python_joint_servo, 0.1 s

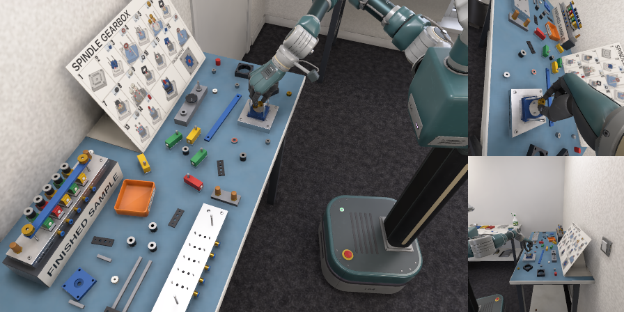R joints 111 45 -108 115 -109 57 -143, 546 -73 88, 12 -17 -98, 80 59 -1, 3, tips 16 34 124, 15 61 125, 6 44 67, -10 42 60, -22 40 54. Torso joints 600. Base. Camera 579 790 915, 3 -61 -79, -100 -6 0
arm.servo_j([1.938, 0.788, -1.880, 1.999, -1.910, 1.000, -2.492])
arm.gripper.move(0.003)
arm.move_thumb(0.016, 0.034, 0.124)
arm.move_index(0.015, 0.061, 0.125)
arm.move_middle(0.006, 0.044, 0.067)
arm.move_ring(-0.010, 0.042, 0.060)
arm.move_little(-0.022, 0.040, 0.054)
torso.move(0.600)
base.move(0.000, 0.000, 0.000)

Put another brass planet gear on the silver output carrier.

arm.servo_j([1.915, 0.790, -1.889, 2.007, -1.952, 0.987, -2.470])
arm.gripper.move(0.000)
arm.move_thumb(0.016, 0.039, 0.123)
arm.move_index(0.016, 0.056, 0.124)
arm.move_middle(0.006, 0.044, 0.068)
arm.move_little(-0.021, 0.040, 0.054)
